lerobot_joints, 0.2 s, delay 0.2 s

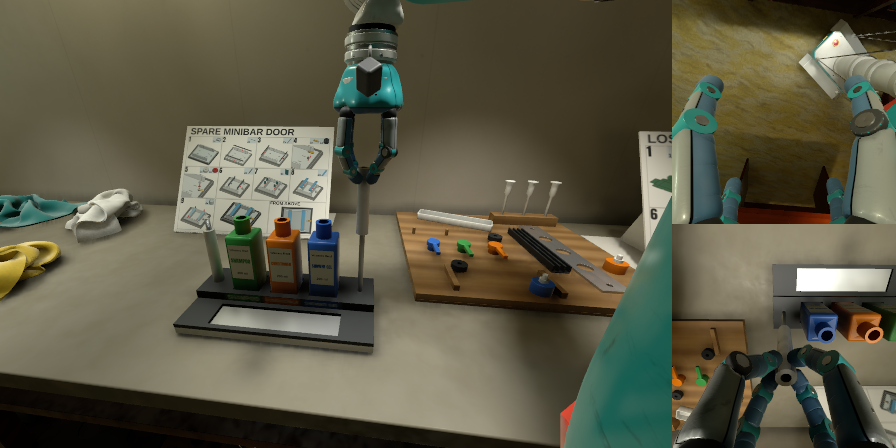R joints 75 89 -70 126 99 -83 61, 362 -349 1027, 0 0 -100, 99 -13 0, 12, tips 0 -11 123, 13 0 123, 0 14 124, -12 0 123. L joints 89 78 -44 113 -60 115 -25, 347 300 1224, 0 0 -100, 0 -100 0, 126, tips 0 73 123, 73 0 123, 0 -73 123, -73 0 123. Torso joints 475. Base. Head -46 23. Camera 141 -66 1105, 64 -66 -39, -72 -70 0
{"right_j1.pos": 75.1, "right_j2.pos": 89.2, "right_j3.pos": -69.8, "right_j4.pos": 125.7, "right_j5.pos": 99.1, "right_j6.pos": -83.2, "right_j7.pos": 60.5, "right_grip.pos": 10, "right_thumb_x.pos": 0.0, "right_thumb_y.pos": -11.4, "right_thumb_z.pos": 123.3, "right_index_x.pos": 13.4, "right_index_y.pos": 0.0, "right_index_z.pos": 122.9, "right_middle_x.pos": 0.0, "right_middle_y.pos": 14.1, "right_middle_z.pos": 123.7, "right_ring_x.pos": -12.1, "right_ring_y.pos": 0.0, "right_ring_z.pos": 123.5, "left_j1.pos": 89.0, "left_j2.pos": 77.7, "left_j3.pos": -44.1, "left_j4.pos": 113.5, "left_j5.pos": -60.4, "left_j6.pos": 114.9, "left_j7.pos": -24.6, "left_grip.pos": 100, "left_thumb_x.pos": 0.0, "left_thumb_y.pos": 72.7, "left_thumb_z.pos": 123.1, "left_index_x.pos": 72.8, "left_index_y.pos": 0.0, "left_index_z.pos": 123.1, "left_middle_x.pos": 0.0, "left_middle_y.pos": -72.8, "left_middle_z.pos": 123.1, "left_ring_x.pos": -72.8, "left_ring_y.pos": 0.0, "left_ring_z.pos": 123.1, "t1.pos": 475.4, "forward.pos": 0.0, "left.pos": 0.0, "turn_left.pos": 0.0, "pan.pos": -45.7, "tilt.pos": 23.1}

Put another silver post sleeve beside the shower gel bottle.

{"right_j1.pos": 73.5, "right_j2.pos": 88.6, "right_j3.pos": -70.5, "right_j4.pos": 125.7, "right_j5.pos": 97.2, "right_j6.pos": -81.6, "right_j7.pos": 60.8, "right_grip.pos": 0, "right_thumb_x.pos": 0.0, "right_thumb_y.pos": -1.1, "right_thumb_z.pos": 117.6, "right_index_x.pos": -2.6, "right_index_y.pos": 2.0, "right_index_z.pos": 113.9, "right_middle_x.pos": 0.0, "right_middle_y.pos": -4.6, "right_middle_z.pos": 113.0, "right_ring_x.pos": 4.9, "right_ring_y.pos": 2.0, "right_ring_z.pos": 113.5, "left_j1.pos": 89.0, "left_j2.pos": 77.6, "left_j3.pos": -44.2, "left_j4.pos": 113.4, "left_j5.pos": -60.4, "left_j6.pos": 115.0, "left_j7.pos": -24.6, "left_grip.pos": 100, "left_thumb_x.pos": 0.0, "left_thumb_y.pos": 72.7, "left_thumb_z.pos": 123.1, "left_index_x.pos": 72.8, "left_index_y.pos": 0.0, "left_index_z.pos": 123.1, "left_middle_x.pos": 0.0, "left_middle_y.pos": -72.8, "left_middle_z.pos": 123.1, "left_ring_x.pos": -72.8, "left_ring_y.pos": 0.0, "left_ring_z.pos": 123.1, "t1.pos": 475.4, "forward.pos": 0.0, "left.pos": 0.0, "turn_left.pos": 0.0, "pan.pos": -45.5, "tilt.pos": 23.1}
